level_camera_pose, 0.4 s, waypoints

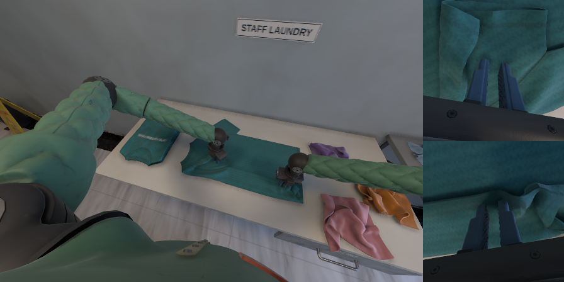R 368 758 345, 0 100 0, 96 0 -29, 14. L 29 758 494, 0 100 0, 59 0 -81, 14. Base. Head 16 49. Camera 1587, 0 76 65, 100 0 0
R592690336500600500596500471014 L507690374500600500559500419014 B500500500 E500500

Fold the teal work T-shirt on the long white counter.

R602692334500600500596500471014 L502692381500600500559500419014
